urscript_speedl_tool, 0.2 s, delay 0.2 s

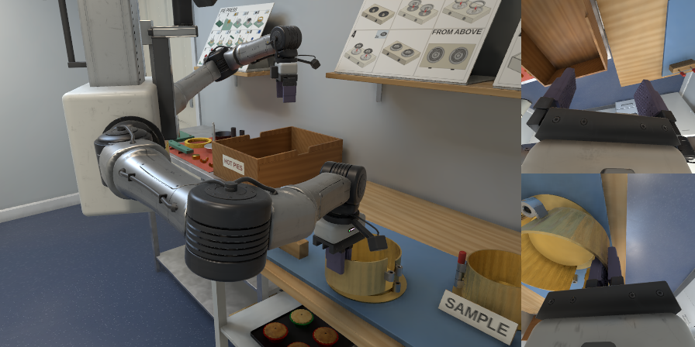R 145 442 708, 0 100 0, -77 0 -64, 5. L 76 198 1298, 0 100 0, 14 0 -99, 94. Base. Camera 531, -1 33 94, 100 2 0

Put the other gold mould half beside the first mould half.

speedl(in_tool([0.003, -0.025, 0.040, 0.00, 0.00, 0.00]), a=5) # right
rq_move(255) # right
speedl(in_tool([0.000, 0.000, 0.000, 0.00, 0.00, 0.00]), a=5) # left
rq_move(0) # left
set_base([0.000, 0.000, 0.00])
